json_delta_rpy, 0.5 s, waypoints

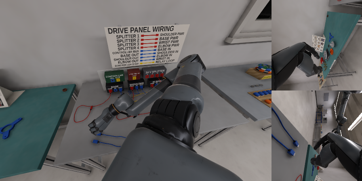R 389 -157 113, 72 28 -63, -21 96 19, 19, tips 17 21 123, 25 68 125, 6 44 75, -13 40 66. L 517 392 285, 66 41 -64, -64 74 -19, 15, tips 17 -24 123, 25 -69 125, 6 -44 75, -13 -40 66. Base. Head -62 44. Camera 90 -71 597, 34 -63 -69, -88 -47 0

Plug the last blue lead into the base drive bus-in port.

{"right": {"position": {"x": -6.8, "y": 3.9, "z": -4.0}, "rotation": {"roll": 0.2, "pitch": 0.0, "yaw": 1.6}, "grip": 0.16, "thumb": {"thumb_x": 0.0, "thumb_y": 3.1, "thumb_z": 0.1}, "index": {"index_x": 0.0, "index_y": 1.3, "index_z": 0.1}, "middle": {"middle_x": 0.0, "middle_y": 0.0, "middle_z": -1.1}, "ring": {"ring_x": 0.0, "ring_y": 0.3, "ring_z": 0.5}}, "left": {"position": {"x": -0.4, "y": -0.6, "z": 0.5}, "thumb": {"thumb_x": 0.1, "thumb_y": 0.2, "thumb_z": 0.0}, "index": {"index_x": -0.3, "index_y": -0.1, "index_z": 0.0}, "middle": {"middle_x": 0.0, "middle_y": 0.4, "middle_z": -0.5}, "ring": {"ring_x": -0.1, "ring_y": -0.4, "ring_z": 0.4}}}
